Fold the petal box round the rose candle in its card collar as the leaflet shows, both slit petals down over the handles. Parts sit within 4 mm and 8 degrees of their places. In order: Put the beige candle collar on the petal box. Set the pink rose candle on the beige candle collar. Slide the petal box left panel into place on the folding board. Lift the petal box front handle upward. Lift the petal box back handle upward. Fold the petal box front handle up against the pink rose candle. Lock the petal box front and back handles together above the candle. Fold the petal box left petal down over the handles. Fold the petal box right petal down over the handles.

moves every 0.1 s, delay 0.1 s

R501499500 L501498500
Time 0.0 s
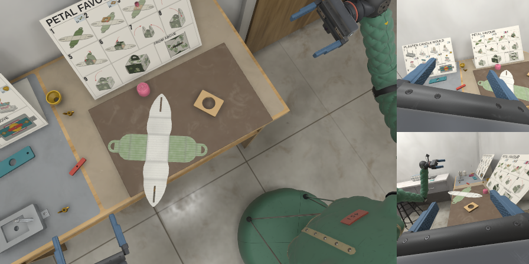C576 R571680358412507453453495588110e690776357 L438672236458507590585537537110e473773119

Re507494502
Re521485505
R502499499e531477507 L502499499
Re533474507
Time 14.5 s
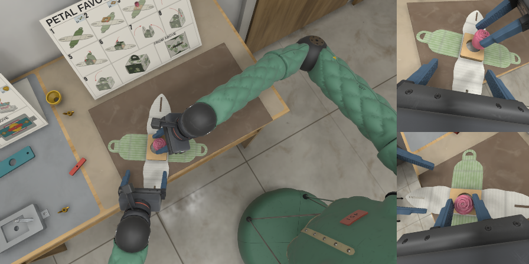C576 R469729293440579485476500597040e597728371 L461732272502564576600500497102e451692104

R498508499 L515513511
R502508500 L509509506
R502508499 L505505502
hold
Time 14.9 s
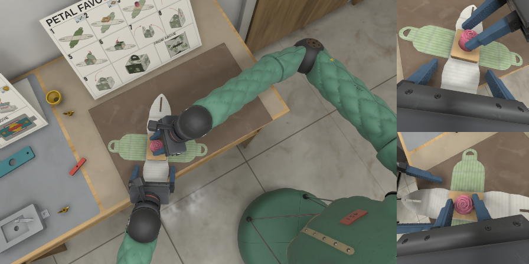C576 R466733292440579485476500597040e595730370 L467738277502565576600500497102e447694110

R501501500
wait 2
L501499500
R501498500 L501500500
hold
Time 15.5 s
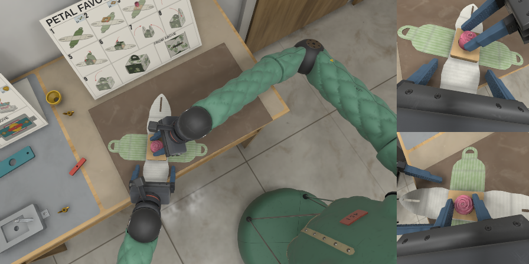C576 R466734292440579485476500597040e595731369 L467738276502564576600500497102e447694110

hold
hold
L502499500
L502500500
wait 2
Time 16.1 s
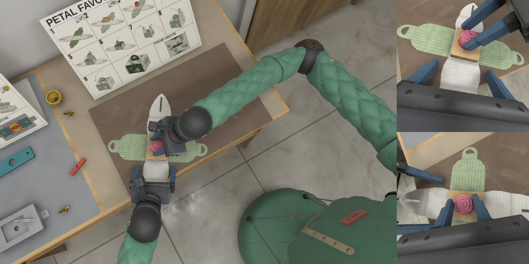C576 R466734292440579486476500597040e595731369 L467739276502564576600500497102e447695110

R501499500500500500522 L501499500500500500472
hold
hold
hold
hold
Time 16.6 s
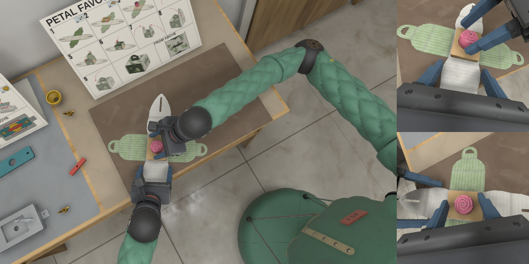C576 R466734292440579485476500597062e595731369 L467739276502564577600500497081e447695110

hold
R501493500 L501499500500500500490
R502485500
R505478500500504500500
R511478501500510500500
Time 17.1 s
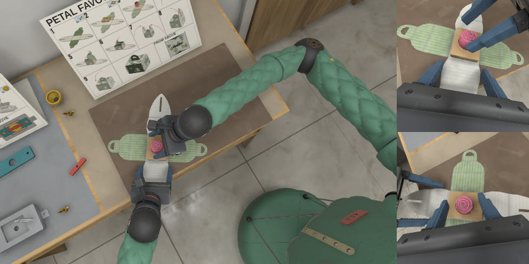C576 R466731292440579486477500597062e595730370 L467739276502564577600500497081e447695110

R516482502500515499500
R518489504499518499500
R519492504499519499500 L499499503500503500500
R519494503500519499500 L495498508500508500500
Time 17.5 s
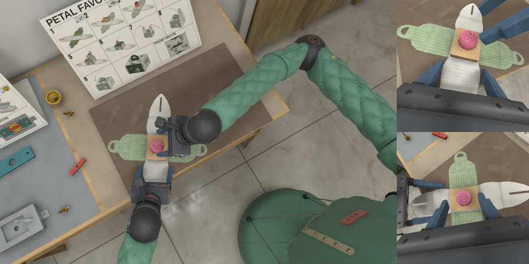C576 R472725293439579498499501600062e594726370 L467739276503564577600500497081e447695110

R519494503500519499500 L490497514500512500500
R519494503500519498500 L487498518500515500500
R520494503500519498500 L486498521500517500500e486499525
R521493502500519499500e493488500 L486498522500517500500
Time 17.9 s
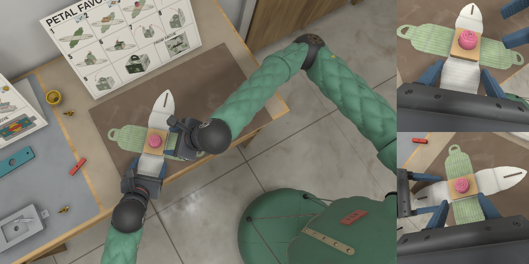C576 R478723295442580512522501598062e593725370 L463739281514564575598500482081e444695115

R521495503500519499500e496477504 L486498522500517501500
R522495503500519499500e498469506 L487498523500517500500
R523500502500518498500e499469506 L487498523500518500500
R522504502500515498500e501471506 L488498523501517500500
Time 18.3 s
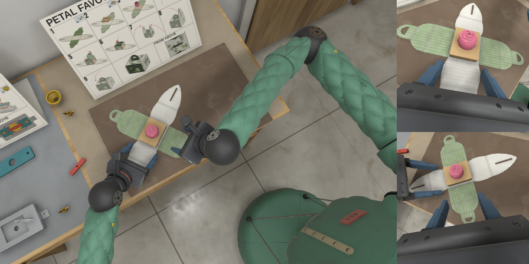C576 R488722296449581529550501586062e592716372 L456739292535564568589499455081e439695126

R515508500500511499500e502473506 L490498520501514501500
R506513497e501477504 L494500514500510501500
R497519494e497479500 L497500507500505500500
R492527491e494492498
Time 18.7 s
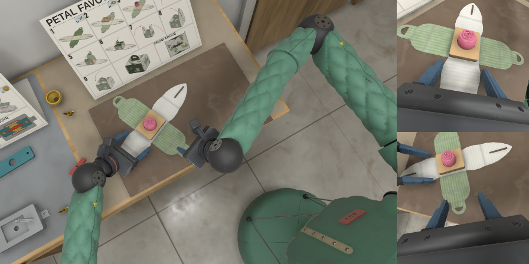C576 R492725296454582535561500579062e592704374 L452739298546564561580500440081e435698138

R491528491
R494524493
R497515496
R499509498
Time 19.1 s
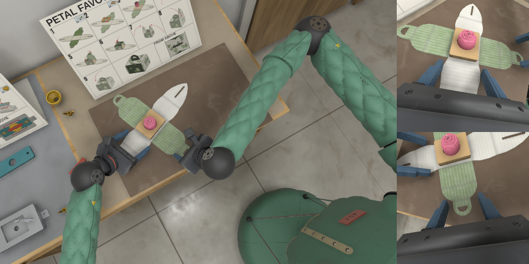C576 R488737293455582535561500579062e590704373 L452739299547563561579500439081e435698140

R500504499
hold
hold
hold
R501499500
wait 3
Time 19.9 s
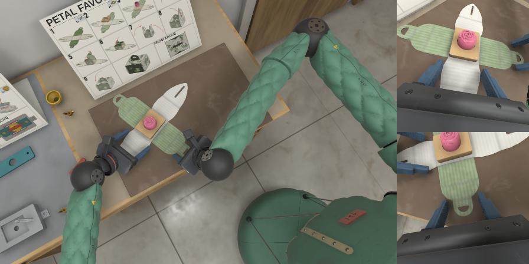C576 R488739292454582535561500579062e589706372 L452739299547563561579500439081e435698140

R502500500
hold
hold
R501500499
hold
hold
R501500500500500500472
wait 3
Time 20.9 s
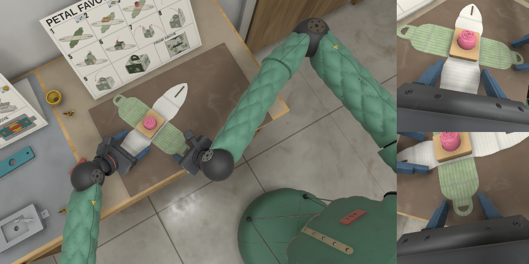C576 R488740292454582535561500579062e589706372 L452739299547563561579500439081e435698140

hold
hold
R500496500497500497500
R498490500493501492490
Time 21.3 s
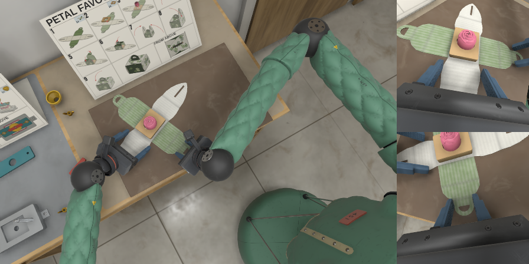C576 R488740292455582535561500579040e589706372 L452739299547563561579500439081e435698140

R496483500490501487500
R496480501489501486500
R495480503488500486500e492486496
R495481504488500485500e495474499
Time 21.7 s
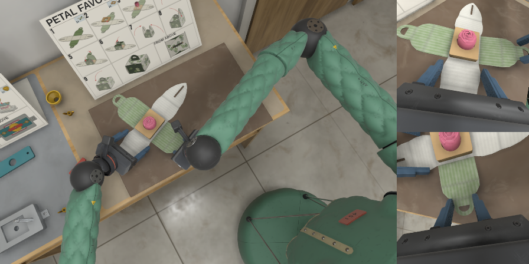C576 R487735293469592525561500579040e587704371 L452739299547564561579500439081e435698140

R494481505488501485500e493477497
R492482506488501485500e490476495 Le499503504
R492485506488501485500e489479494 Le499507503
R490484507488501485500
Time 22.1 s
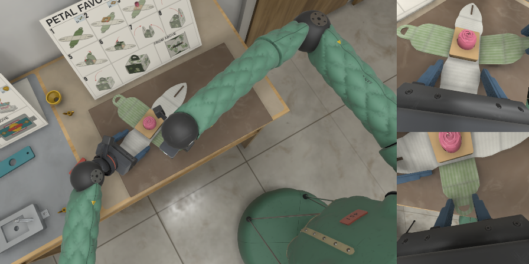C576 R484727295493600505561500580040e585694370 L452739299547564561579500439081e435697140

R489485509488501485500e486476490
R489488509488501485500e486469489
R489488509489501486500e486468488
R490491508490501487500e485479487
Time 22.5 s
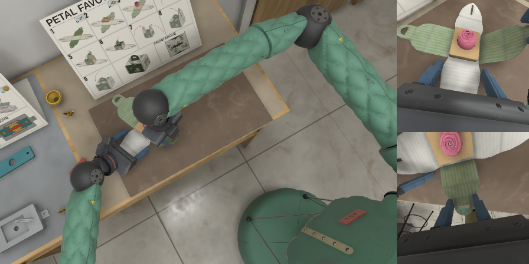C576 R480721298516598487561500580040e581683367 L452739299547564561579500439081e435698140

R492492507492501490500e486485488
R496496504
hold
hold
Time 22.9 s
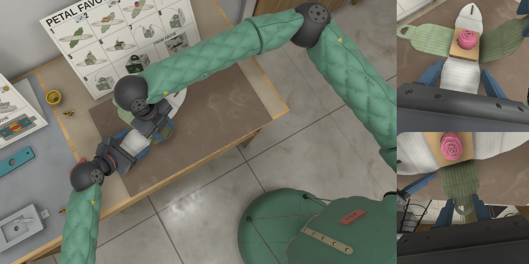C576 R477719300528594478561500579040e577676364 L452739299547564561579500439081e435698140

hold
R501498500500500500500
hold
hold
hold
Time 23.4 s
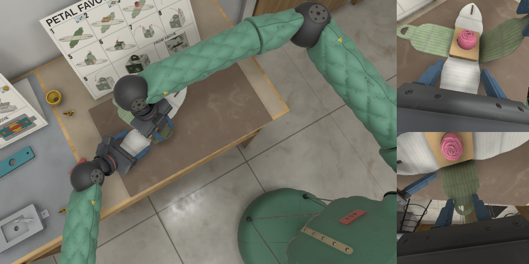C576 R477719300528594478561500579040e577676364 L452739299547564561579500439081e435698139

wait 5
R501498500500500500520
hold
hold
R502499500
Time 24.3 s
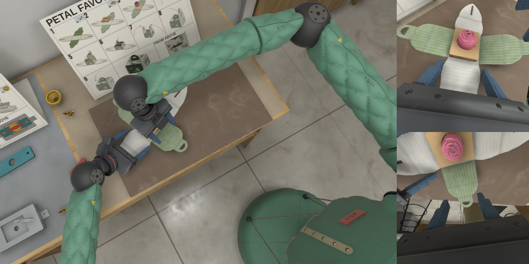C576 R477719300528594478561500579060e577676364 L452739299547564561579500439081e435698139

R498498503501501501500
R492498509502501503500
R483496517504501505500
R473497526505500507500
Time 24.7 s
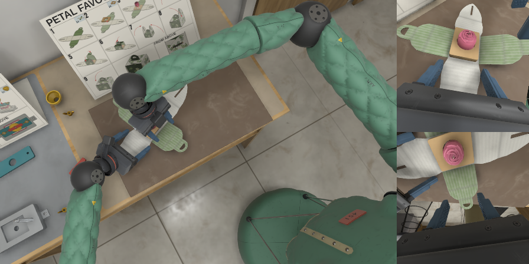C576 R474719303526595480561500579060e577675363 L452739299547564561579500439081e435698139

R466501530506500508500
R461509532506500508500
R460515530506500508500
R458518531506500508500
